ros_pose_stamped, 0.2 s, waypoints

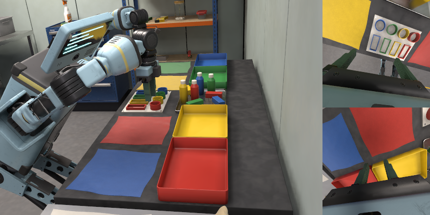R 566 -168 187, 0 0 -100, 23 97 0, 42. L 460 312 203, 0 0 -100, 0 -100 0, 110. Base. Camera 769 -1276 618, -14 91 -39, 99 11 -8
right_pose: {position: {x: 0.5662, y: -0.1678, z: 0.1868}, orientation: {x: 0.115, y: 0.993, z: -0.001, w: 0.001}}
right_gripper: {position: 0.0420}
left_pose: {position: {x: 0.4597, y: 0.3116, z: 0.2032}, orientation: {x: -1.000, y: 0.000, z: 0.000, w: 0.000}}
left_gripper: {position: 0.1100}
base: {forward: 0.0000, left: 0.0000, turn_left: 0.000}

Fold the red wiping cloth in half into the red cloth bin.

right_pose: {position: {x: 0.5560, y: -0.1682, z: 0.1838}, orientation: {x: 0.192, y: 0.981, z: -0.001, w: 0.001}}
